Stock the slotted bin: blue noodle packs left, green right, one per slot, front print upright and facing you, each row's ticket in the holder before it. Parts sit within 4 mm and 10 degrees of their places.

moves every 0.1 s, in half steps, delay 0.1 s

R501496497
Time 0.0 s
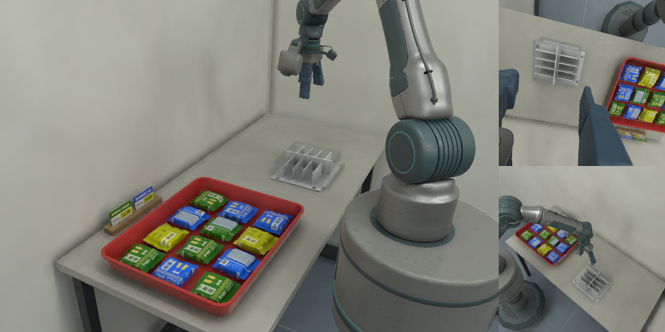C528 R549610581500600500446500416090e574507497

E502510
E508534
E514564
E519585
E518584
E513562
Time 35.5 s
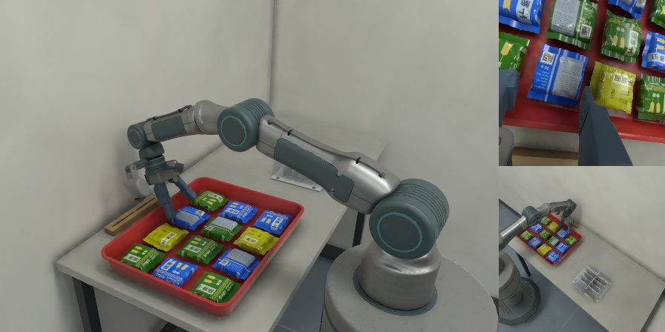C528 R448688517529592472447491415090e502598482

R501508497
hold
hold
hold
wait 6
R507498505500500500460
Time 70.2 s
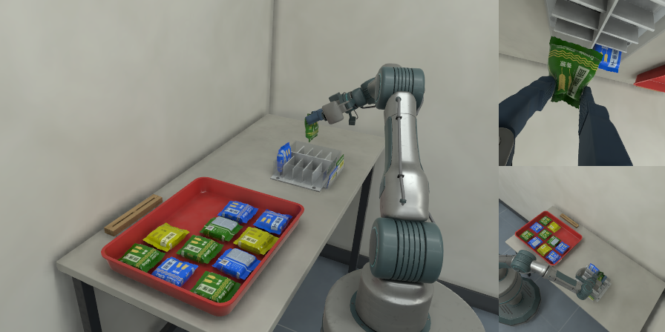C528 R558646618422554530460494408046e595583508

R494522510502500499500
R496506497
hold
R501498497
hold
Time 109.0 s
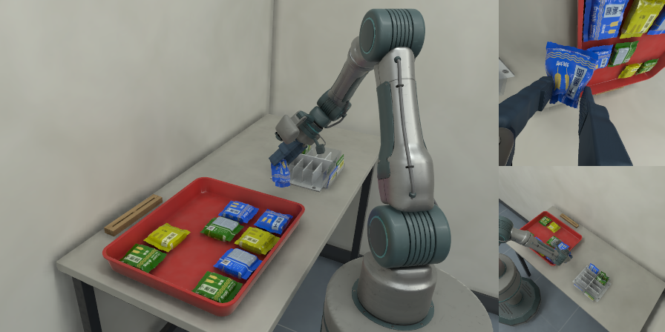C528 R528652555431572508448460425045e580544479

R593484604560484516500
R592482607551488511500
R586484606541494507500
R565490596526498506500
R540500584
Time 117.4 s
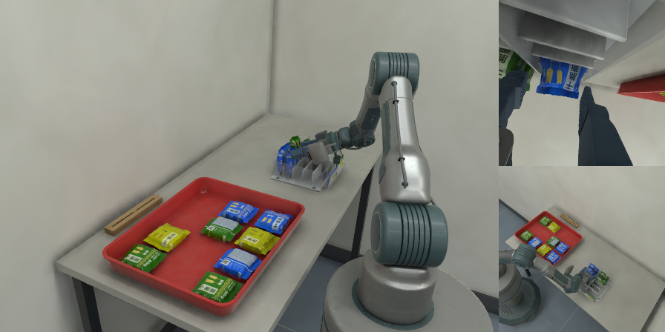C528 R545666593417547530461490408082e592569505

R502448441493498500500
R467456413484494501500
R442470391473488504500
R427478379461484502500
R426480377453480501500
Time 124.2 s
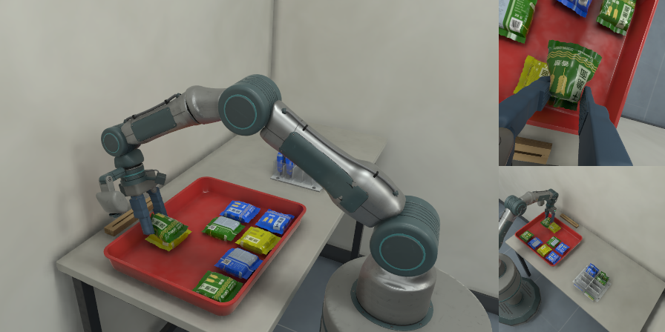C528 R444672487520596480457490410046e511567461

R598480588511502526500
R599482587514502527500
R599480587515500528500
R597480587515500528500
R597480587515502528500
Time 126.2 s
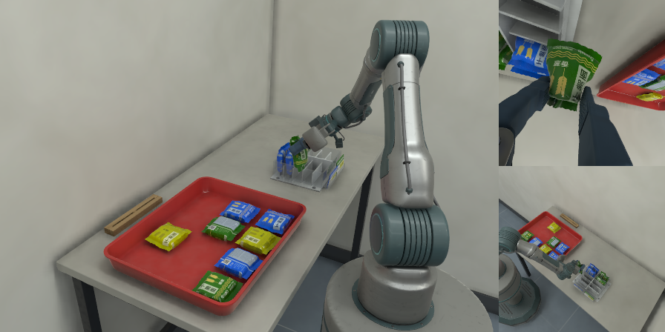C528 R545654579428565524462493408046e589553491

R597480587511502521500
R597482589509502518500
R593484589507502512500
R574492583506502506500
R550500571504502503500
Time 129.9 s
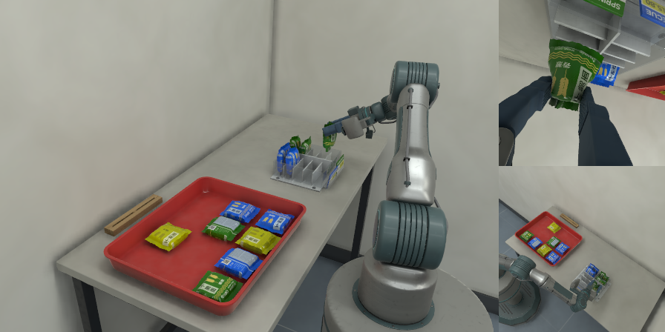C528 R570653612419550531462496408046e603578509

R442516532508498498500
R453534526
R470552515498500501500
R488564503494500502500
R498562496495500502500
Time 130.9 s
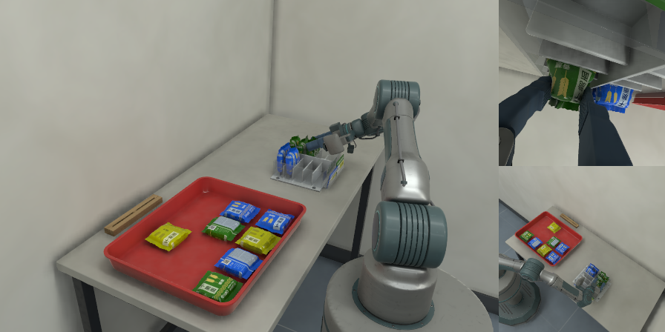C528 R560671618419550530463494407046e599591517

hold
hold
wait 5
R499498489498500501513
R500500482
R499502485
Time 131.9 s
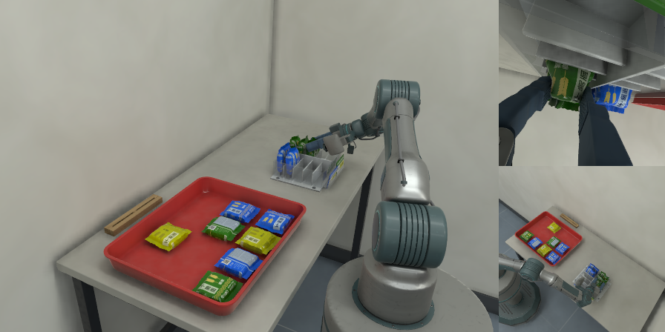C528 R560671616419550529463494407046e599590516

R500504491
hold
hold
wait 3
R501498497
R502498495501500502512
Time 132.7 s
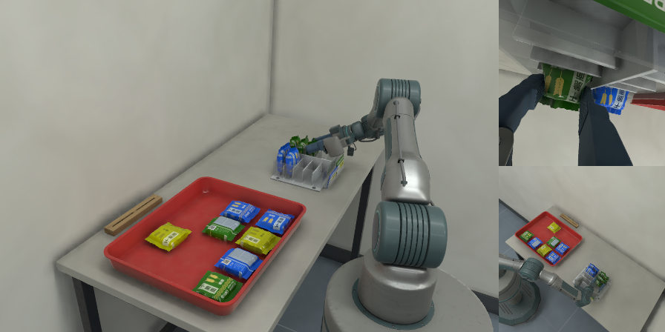C528 R560672616419550529463494407059e599590516

R500502488
R501502486502498499500
R499500489
hold
hold
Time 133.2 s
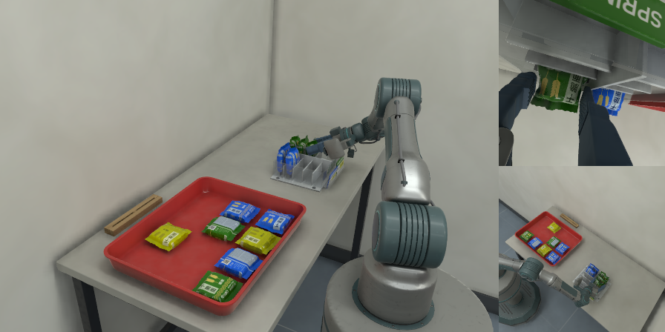C528 R560673614419550529463494407071e599589516

hold
hold
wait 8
R501496497500500500511
hold
hold
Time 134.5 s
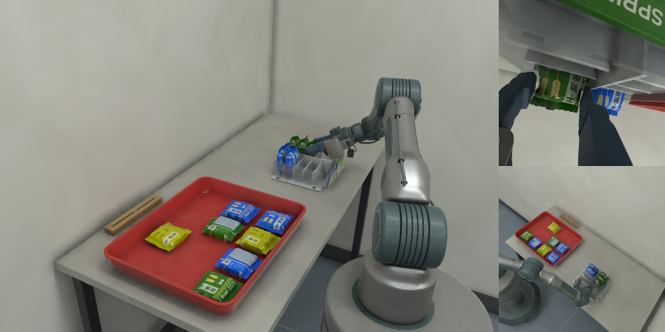C528 R560673613418550529464494407075e599589516

hold
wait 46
R504494500
R511490492
R521480484
R540466477
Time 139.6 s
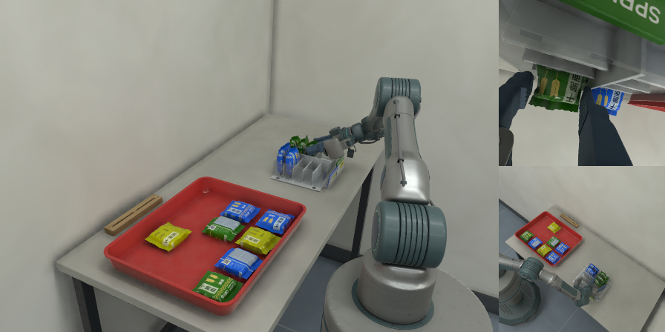C528 R560673613418550528464494407077e599588515

R555452471500502500500
R544444481
R526440489
R514438492
R506448494
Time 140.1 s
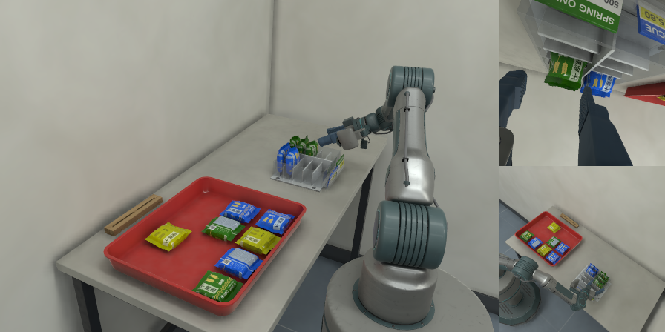C528 R570659609419550529463494407082e603579510

R503468496
hold
hold
hold
hold
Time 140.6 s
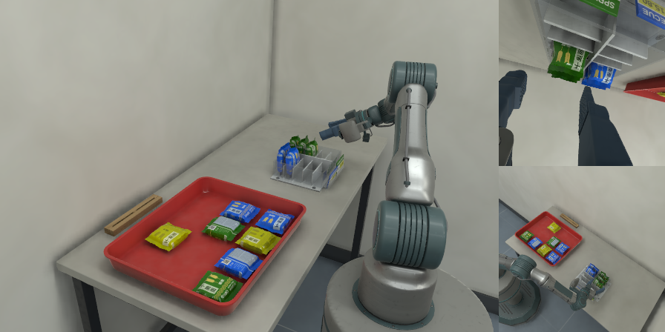C528 R570655609419550529463494407082e603577509

R498496496
R497496495 B500499500
R496496493 B500497500
R498496492 B500496500
R495498491 B499496500
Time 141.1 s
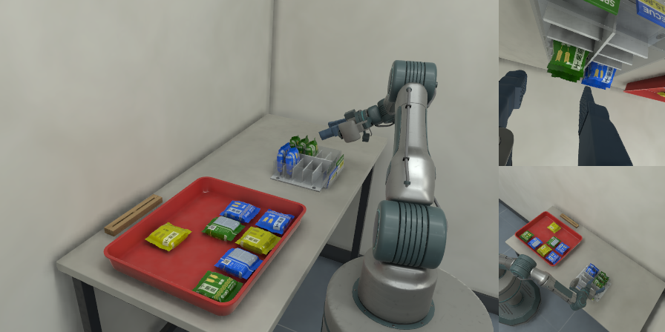C528 R570655609419550529463494407082e604576509

R493498488 B499495500
R492496486 B499494500
R493496488 B500493500
R490496485 B499492500
R489496483 B499491500
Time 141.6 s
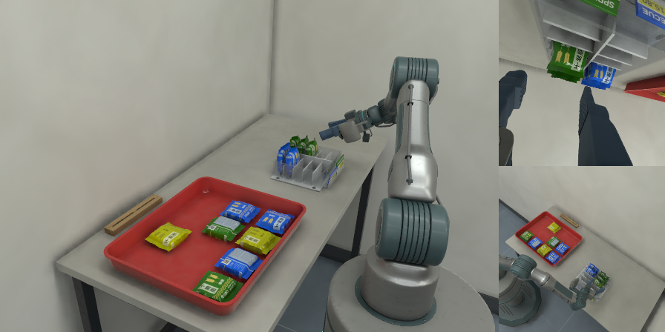C528 R570655609419550529463494407082e604574510

R490496481 B499490500
R490496481 B499489500
R487496480 B499489500
R486496478 B499488500
R485498476 B499487500
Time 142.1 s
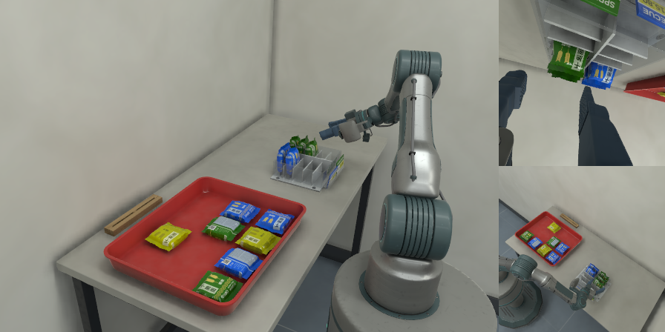C528 R570655609419550529463494407082e606570512

R483496477 B499486500
R485496476 B499486500
R481496474 B499486500
R480498472 B499485500
R480496472 B498484500
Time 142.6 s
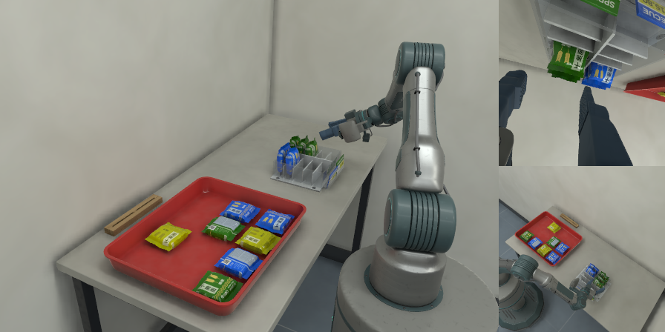C528 R570655609419550529463494407082e608566515

R483498473 B498483500
R482496471 B498483500
R480496470 B499483500
R478496471 B499483500
R479496470 B499483500
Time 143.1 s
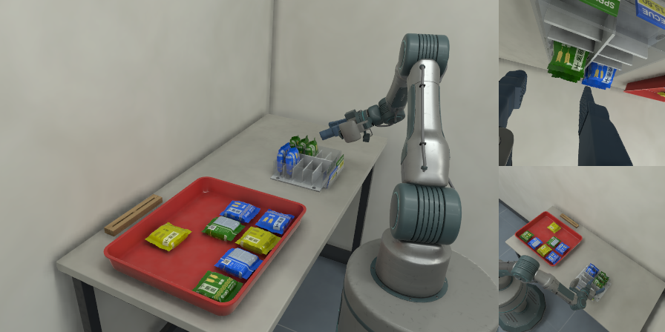C528 R570655609419550529463494407082e611561519

R479498468 B498482500
R479496468 B498482500
R480496470 B498482501
R479498468 B499482500
R479496468 B498481500
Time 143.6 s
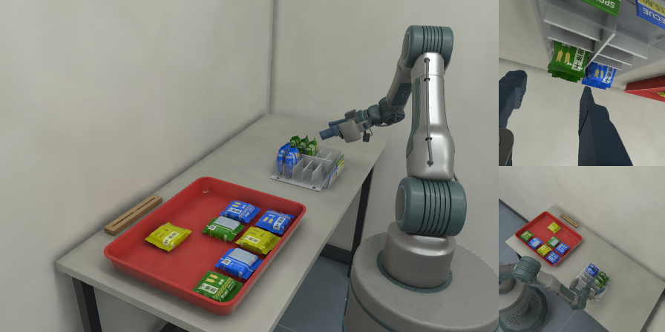C528 R570655609419550529463494407082e614557522

R479496468 B498482500
R481496469 B498482500
R479496468 B499482500
R480498470 B499482500
R480498470 B498483500
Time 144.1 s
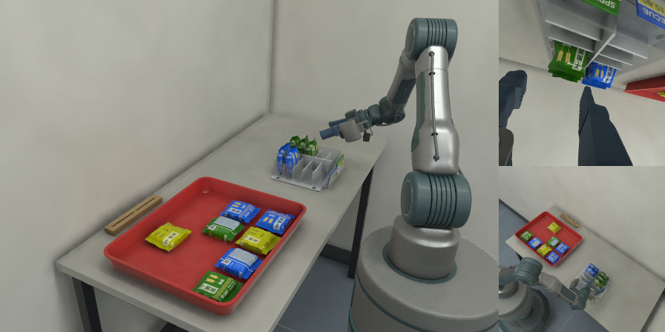C528 R570655609419550529463494407082e617553526

R480496470 B498483500
R481496469 B498483500
R481498472 B499484500
R481498474 B499484500
R481496474 B499485500
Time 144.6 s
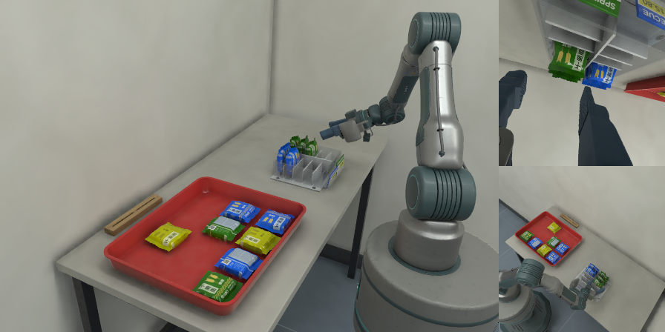C528 R570655609419550529463494407082e619550529

R484496474 B498485500
R484498474 B498486500
R485496476 B499486500
R484498479 B499487500
R484498479 B499488500
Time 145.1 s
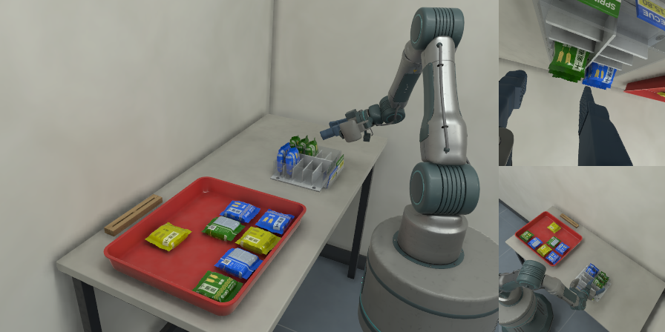C528 R570655610419550529463494407082e622548532

R487498480 B499489500
R490496481 B499489500
R490496481 B499490501
R491496482 B499491501
R490496485 B499492500
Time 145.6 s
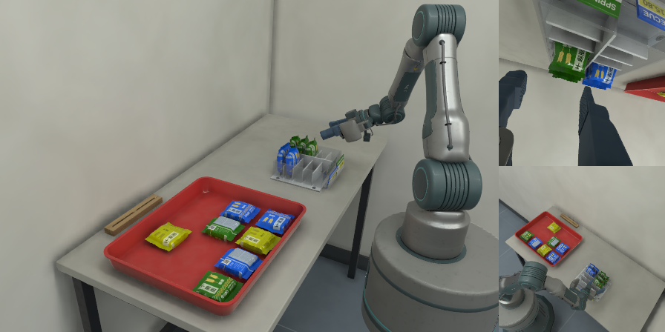C528 R570655610418550529463494407082e623546534

R491498487 B499493500
R493498488 B500494500
R494498489 B500495500
R495496491 B500495500
R496496493
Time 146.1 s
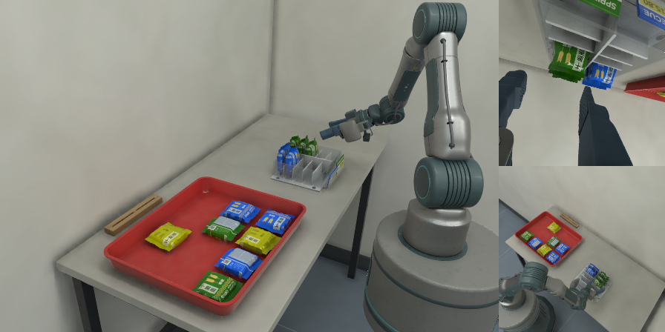C528 R570655610418550529463494407082e624546536

R499496494 B500498500
R499498494 B500499500
hold
hold
hold
hold
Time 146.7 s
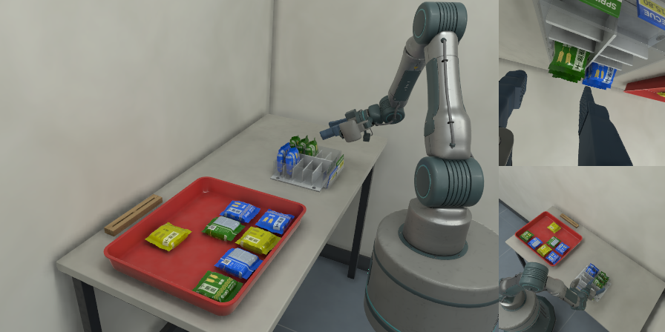C528 R570655610418550529463494407082e624545536

R501496497
Re500508491
Re501514484
R501496497e499518478
Re500520475
Re500524475
Re499526473
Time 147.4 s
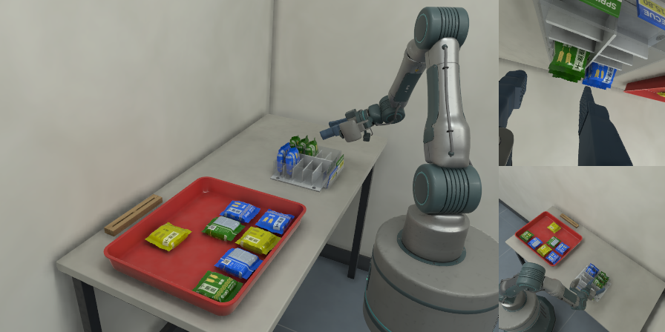C528 R570655610418550529463494407082e625550530

Re499526473
Re500526475
R499496498e500524479
R499498498e500522482
Re500518487
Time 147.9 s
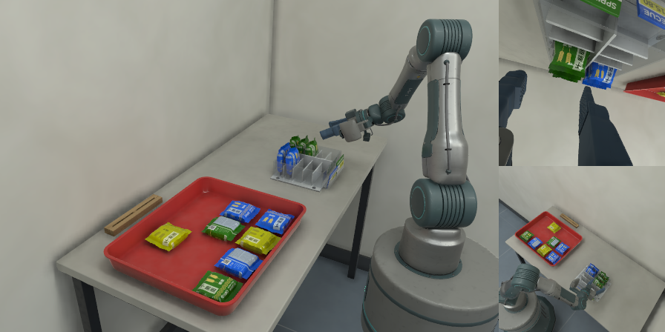C528 R570655610418550529463494407082e625556524

R501500497
Re501508497
hold
R501498497
hold
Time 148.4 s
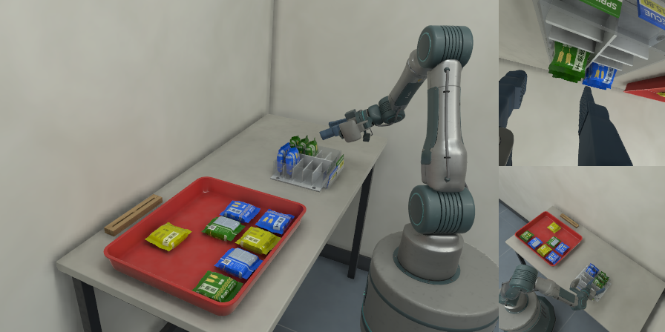C528 R570655610418550529463494407082e625558522

hold
R498498488500500500508
R492496472499496498500
R479494439498490496500
R465496408500482491500
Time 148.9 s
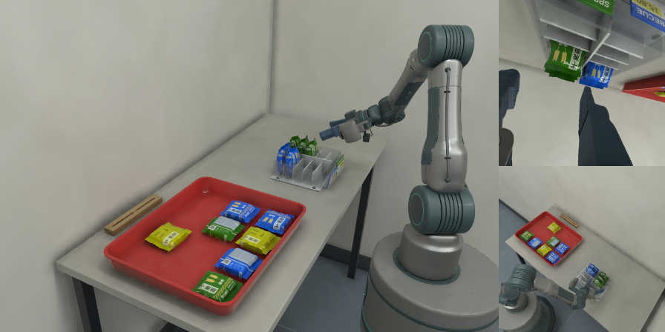C528 R568655604418551526466494406090e624556519

R457496381505470482500
R455496367510458472500
R458498364516446463500
R462502365522438457500
R465502371528432457500
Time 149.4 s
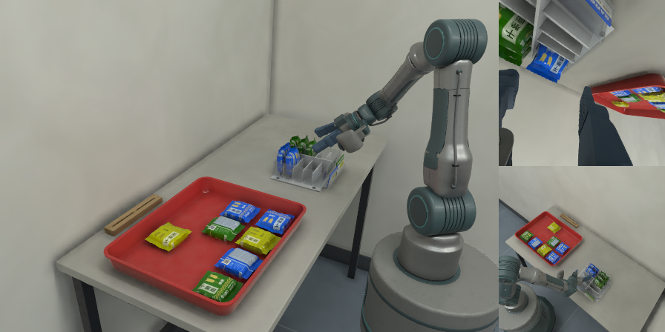C528 R557655572429570503504509400090e621550498

R467500375531430457500
R467500382536428460500
R468500387539426463500
R467504391539424468500
R466506396539422470500
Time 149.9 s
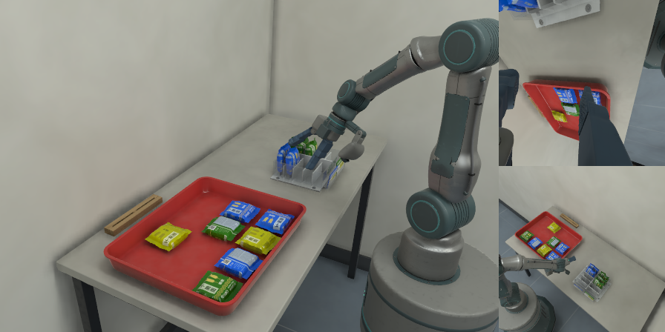C528 R548656542460591495567526430090e624548481

R464512401539422474500
R463514407539422475500
R460518410539422480500
R456520411538422482500
R453522408538420486500
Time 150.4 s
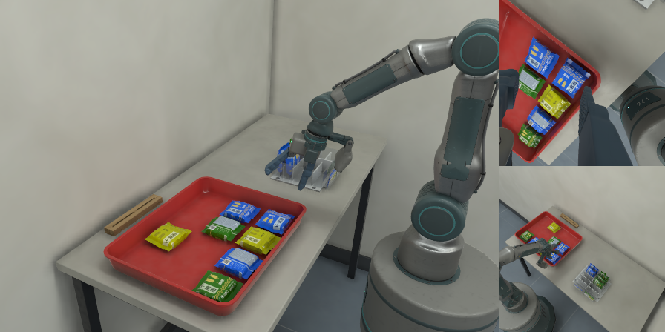C528 R537661518480598510598520500090e624548479

R449520405538418487500
R443520399540416491500
R437522396537418494500
R435524388530426497500
R435528388521436498500
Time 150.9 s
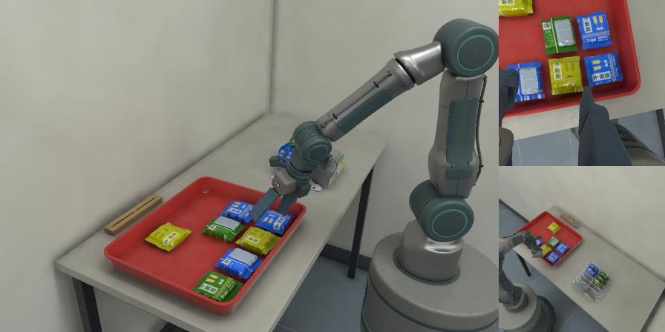C528 R522666491475593528573499568090e613549478

R442538401513454495500
R455544423505470493500
R470538457501486494500
R490526487500496496500
R501512502
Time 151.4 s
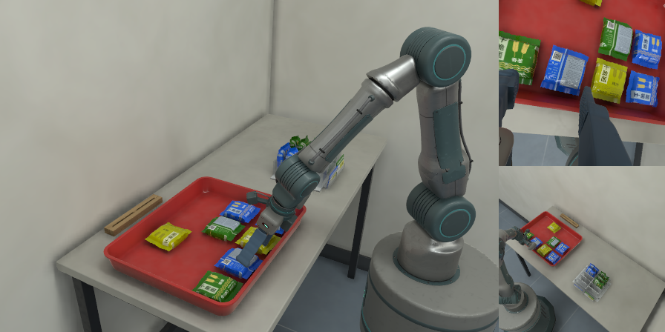C528 R511676475472592528554491584090e597552472

hold
hold
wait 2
R505498504
R506500506
hold
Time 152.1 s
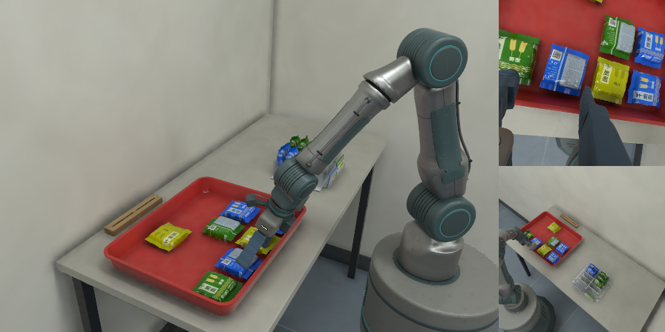C528 R511676475473592528554491584090e597552472

hold
R501500502
R499516505499500505500
R497536511497498511500
R495554515499500505500
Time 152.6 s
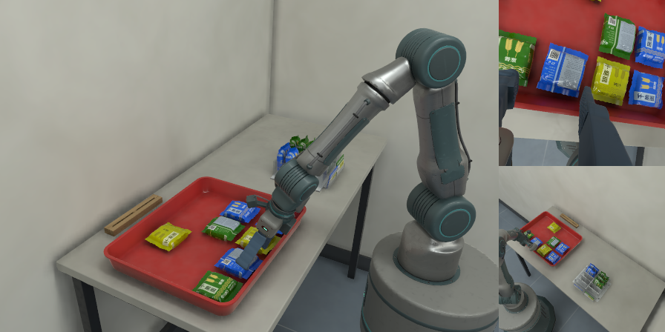C528 R511682477469591526554494584090e595553472

R490556515500502496500
R489542513502504492500
R496524509
R502508503
R503500501500500500500
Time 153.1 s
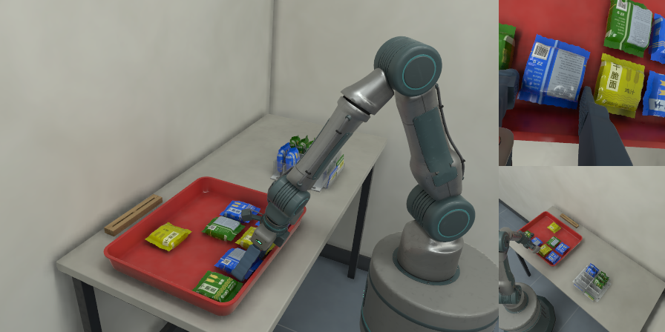C528 R509690479473592528555491583090e585557471

hold
hold
R496496493500500500460
R492496486500500500460
R494498487500500500460
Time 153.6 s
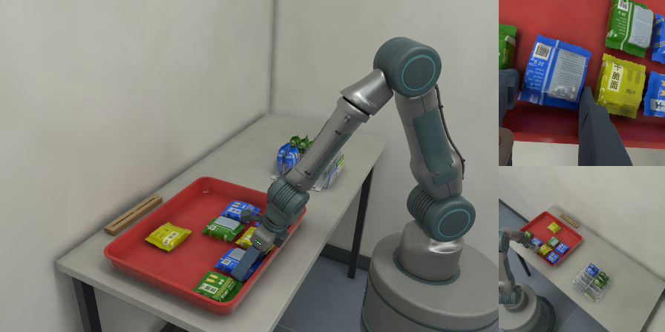C528 R508690478473592528555491583086e584557471

R500498496500500500461
hold
hold
R503496501
R502490499
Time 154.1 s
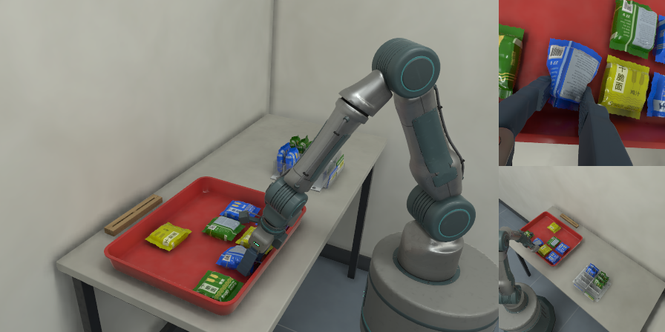C528 R507690477474592528555491583047e584557470

R502478499498500504500
R504462502498502508500
R516432518497506514500
R529408536493516519500
R550404563485534517500
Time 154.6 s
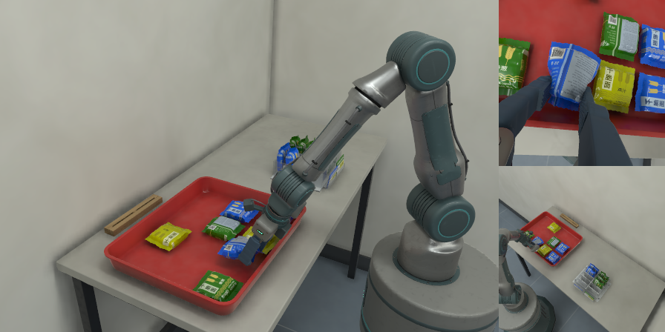C528 R510677481467591527560499580047e598552474

R567420582478550511500
R577434590467566508500
R579442589459578506500
R576444584453582510500
R570446579450582513500
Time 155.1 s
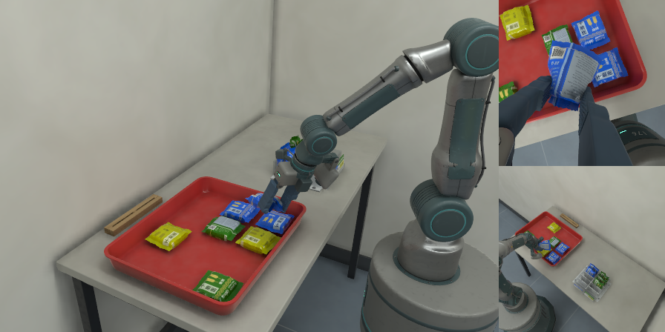C528 R529660502471594516592524530047e626548479

R565448575452580516500
R558452573454576519500
R553456570455574524500
R548462569458572525500
R545470572460568525500
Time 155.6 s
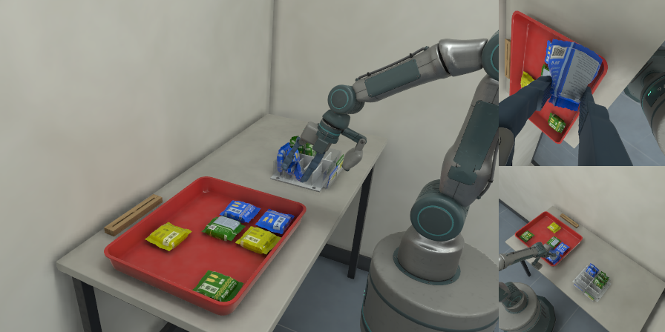C528 R543648521456590499581538455047e638549469

R543478575460568527500
R543488579457568530500
R544496582457570533500
R544500589459570535500
R543502593461570538500
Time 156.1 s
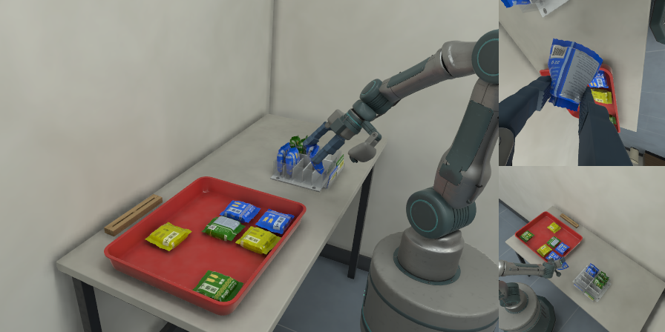C528 R554645542432573501527527407047e631549467

R544502599465568543500
R547502604469566544500
R556504614477560538500
R559506620484552530500
R545514612489538518500
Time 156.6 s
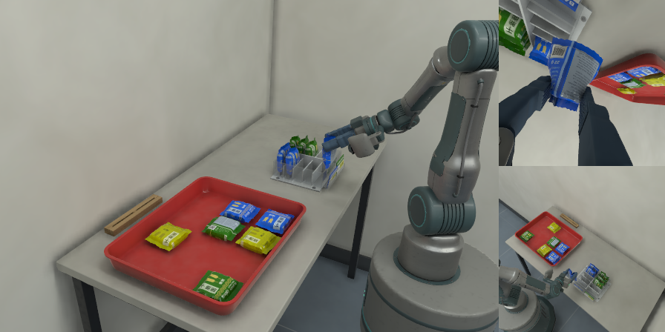C528 R568646570417549528469501405047e625548485

R528520592492522509500
R505520555495508504500
R493514522498500501500
R492504502
R496500498
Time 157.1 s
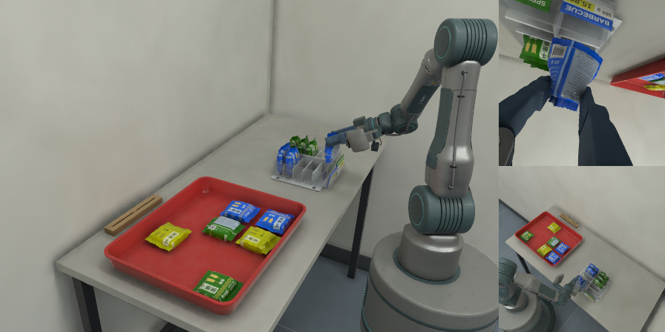C528 R570650584418547533460495408047e625550499

hold
hold
hold
hold
R499496494
hold
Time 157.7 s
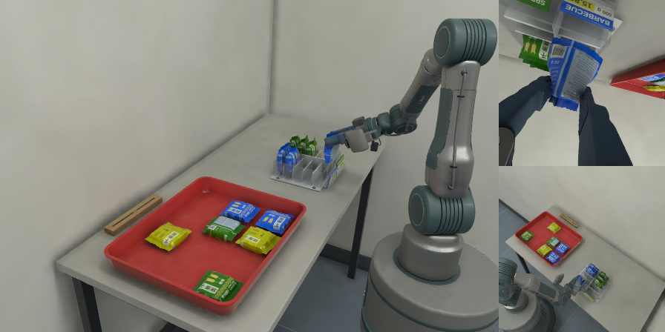C528 R570651584418547533460495408047e625550499

hold
hold
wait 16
R484502504506496503500
R467508514512492505500
R452518525520492508500
